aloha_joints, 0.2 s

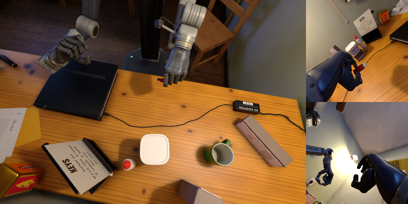R joints 26 41 -19 58 138 -94 -102, 537 -130 229, 25 97 0, -31 8 95, 10, tips 17 29 106, 18 64 108, 6 43 74, -10 40 66, -22 39 60. L joints -7 37 7 108 5 -94 -8, 561 157 150, 25 -5 -97, -95 18 -26, 6, tips 18 -32 107, 18 -60 108, 7 -45 63, -10 -43 56, -22 -41 51. Torso joints 445. Base. Camera 854 126 631, -39 -2 -92, -14 99 3
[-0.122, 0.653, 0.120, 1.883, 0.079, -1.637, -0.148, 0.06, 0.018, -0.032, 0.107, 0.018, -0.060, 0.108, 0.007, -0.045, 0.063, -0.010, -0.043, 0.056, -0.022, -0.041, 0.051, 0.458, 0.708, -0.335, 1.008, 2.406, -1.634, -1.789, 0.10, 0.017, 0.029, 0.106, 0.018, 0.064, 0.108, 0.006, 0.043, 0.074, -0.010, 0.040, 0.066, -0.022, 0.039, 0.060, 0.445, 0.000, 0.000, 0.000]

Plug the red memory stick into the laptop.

[-0.232, 0.714, 0.077, 1.852, -0.020, -1.658, -0.047, 0.00, 0.017, -0.040, 0.103, 0.020, -0.049, 0.102, 0.007, -0.045, 0.063, -0.011, -0.042, 0.056, -0.022, -0.041, 0.051, 0.440, 0.725, -0.335, 0.980, 2.413, -1.636, -1.791, 0.10, 0.017, 0.029, 0.106, 0.018, 0.065, 0.108, 0.006, 0.044, 0.074, -0.010, 0.040, 0.066, -0.021, 0.039, 0.060, 0.445, 0.000, 0.000, 0.000]
